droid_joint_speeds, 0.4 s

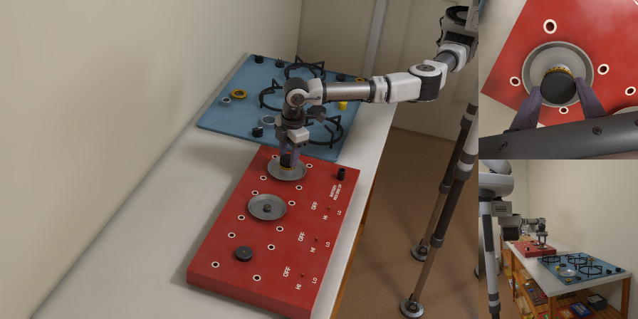R joints -83 96 96 60 82 87 154, 631 531 114, 0 0 -100, -76 65 0, 48. Torso joints 634. Base. Camera 316 1848 1164, 26 -74 -62, -93 -36 4

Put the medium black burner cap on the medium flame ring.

[0.00, -0.02, 0.01, 0.02, 0.01, -0.03, -0.01, 0.61, 0.000, 0.000, 0.000, 0.000]
